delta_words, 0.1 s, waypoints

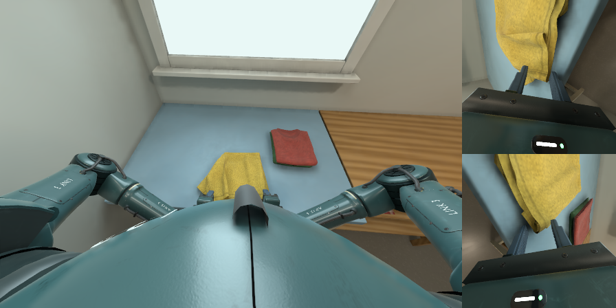R 132 582 234, 6 67 74, 7 -74 66, 47. L -79 584 232, 6 67 74, -6 74 -67, 44. Base. Head 5 52. Camera 616, 0 79 62, 100 0 0

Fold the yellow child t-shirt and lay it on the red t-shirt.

R right 1 away 4 ccw 1 close 1 L right 1 down 1 away 5 tipaway 0 open 1 B500500500
